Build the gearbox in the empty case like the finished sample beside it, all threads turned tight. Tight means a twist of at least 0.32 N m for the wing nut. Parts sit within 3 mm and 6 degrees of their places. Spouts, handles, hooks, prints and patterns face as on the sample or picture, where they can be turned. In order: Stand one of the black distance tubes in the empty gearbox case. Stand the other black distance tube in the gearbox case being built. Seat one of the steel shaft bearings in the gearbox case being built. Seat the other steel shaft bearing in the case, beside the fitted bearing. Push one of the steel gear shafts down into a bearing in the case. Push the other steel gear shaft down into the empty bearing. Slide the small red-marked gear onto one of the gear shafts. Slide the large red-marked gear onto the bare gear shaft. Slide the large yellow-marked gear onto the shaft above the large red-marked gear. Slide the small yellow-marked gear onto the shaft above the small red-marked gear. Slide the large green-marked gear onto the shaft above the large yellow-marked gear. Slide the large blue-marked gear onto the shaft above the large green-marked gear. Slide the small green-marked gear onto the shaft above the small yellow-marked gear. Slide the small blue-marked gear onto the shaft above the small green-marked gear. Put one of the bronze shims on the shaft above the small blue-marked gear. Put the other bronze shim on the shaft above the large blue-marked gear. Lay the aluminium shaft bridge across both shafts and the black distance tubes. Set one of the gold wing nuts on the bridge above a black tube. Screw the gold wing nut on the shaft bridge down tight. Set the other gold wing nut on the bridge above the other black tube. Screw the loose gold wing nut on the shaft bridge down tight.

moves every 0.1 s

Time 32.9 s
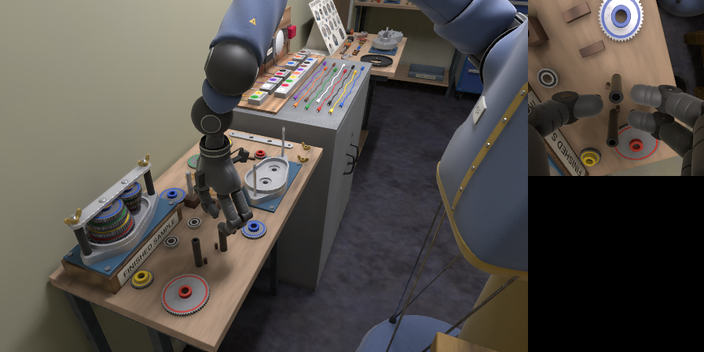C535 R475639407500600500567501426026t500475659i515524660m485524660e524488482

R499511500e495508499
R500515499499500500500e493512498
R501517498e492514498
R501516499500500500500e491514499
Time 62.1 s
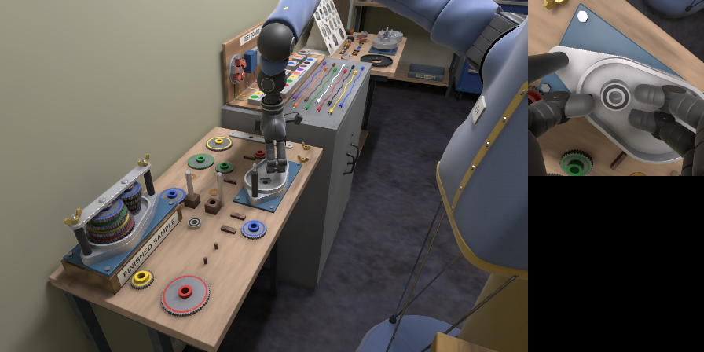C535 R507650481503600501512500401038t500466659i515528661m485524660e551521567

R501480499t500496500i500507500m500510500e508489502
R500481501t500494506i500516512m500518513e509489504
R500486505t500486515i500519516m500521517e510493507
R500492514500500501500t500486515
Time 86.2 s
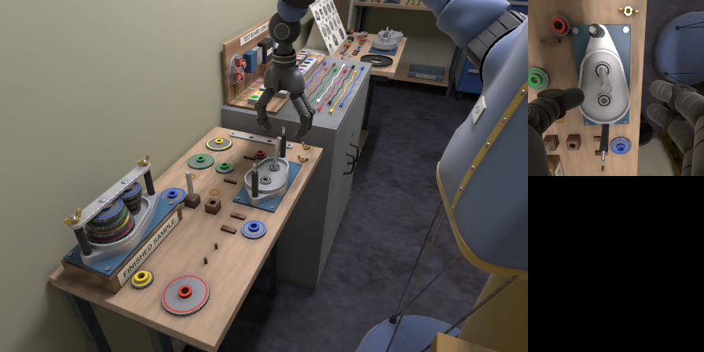C535 R515618478501600499588498453076t500451676i515549678m485550678e566495565

R518498489
R511501493t500499500e501499500
R505501496500500500500
R502500498
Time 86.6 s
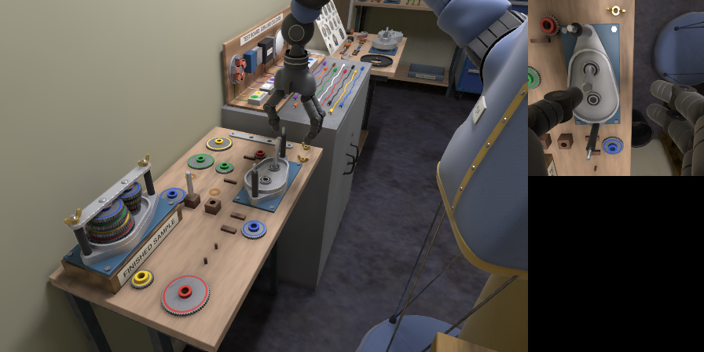C535 R520619475500600500588500453077t500450677i515549678m485549678e566493564

hold
R501499499
hold
R503500498
R506501497
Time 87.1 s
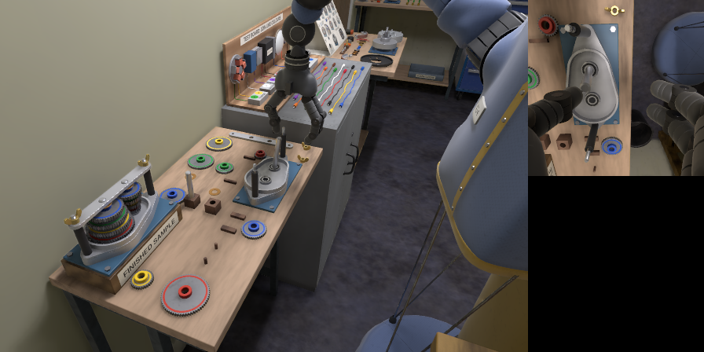C535 R521619475500600500588500453078t500449677i515549678m485549678e566494564

R507503496
R505505497
R503507498
R502507498
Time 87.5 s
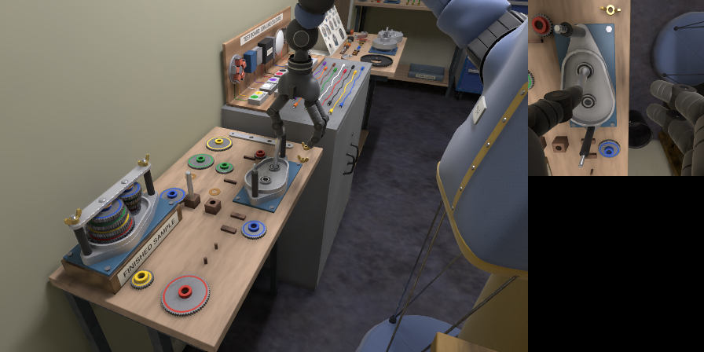C535 R523622474500600500588500453078t500449677i515549678m485549678e565495564

R500507499
R496508502
R494511503
R495513502t500499500
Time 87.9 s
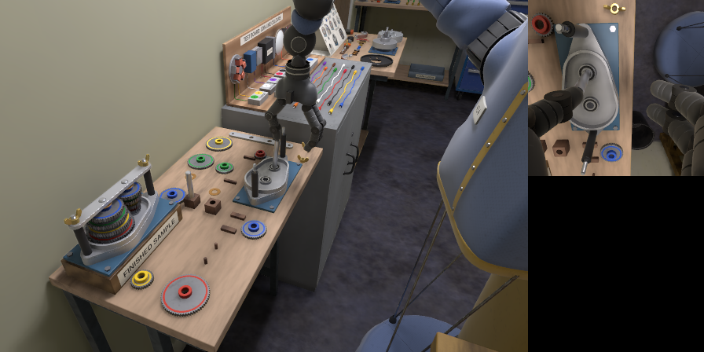C535 R521625475499600500588501453077t500450677i515549678m485549678e563497565

R498515501
R500516500e494510502
R501514499
R502515498
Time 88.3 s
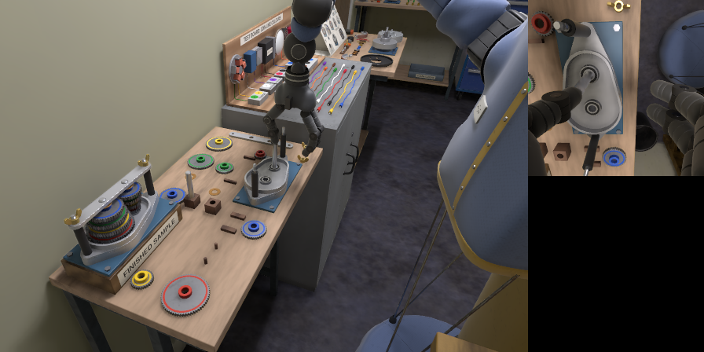C535 R520629475497600501588504453079t500448675i515549678m485549678e561499564

R502515499
hold
Rt500501502
Rt500502503
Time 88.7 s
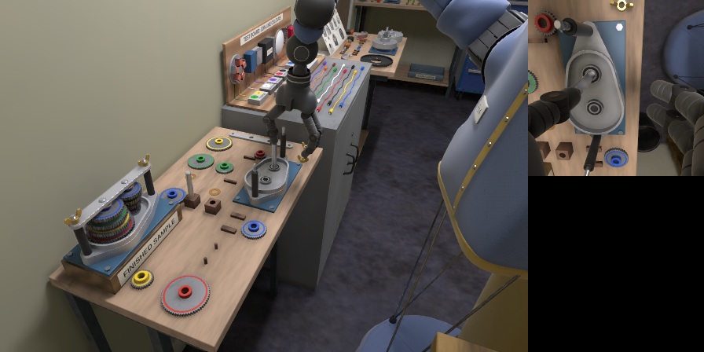C535 R519629475494600502588506453079t500448675i515549678m485549678e560499563

hold
R503510499t500502503
R503506500t500503503
R503498500
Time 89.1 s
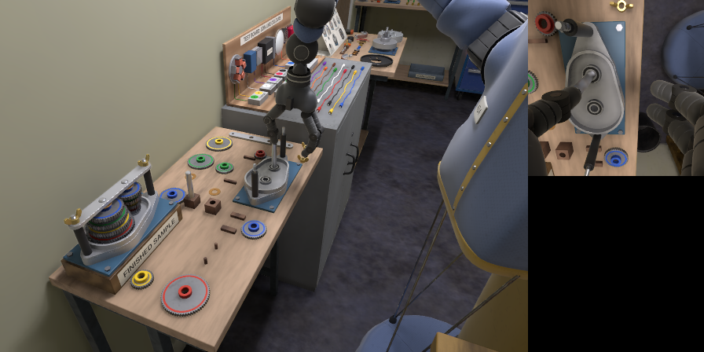C535 R520629476495600502588505453079t500448677i515549678m485549678e561499564

R503489499
R499483497t500503501
R492480495e505492499
R482484491t500499499e496492491
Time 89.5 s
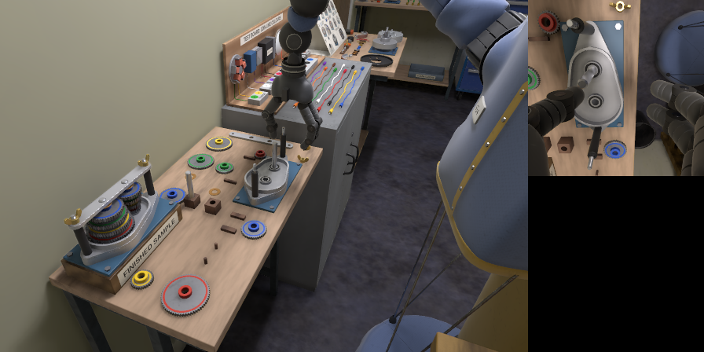C535 R517622475499600500588501453076t500451678i515549678m485549678e563496564

R471488487t500498498e486495485
R460492483t500507491i500492492m500492492e479498480
R454495482t500512485i500488486m500488486e475500476
R452497481t500513484i500487484m500487484e473503474
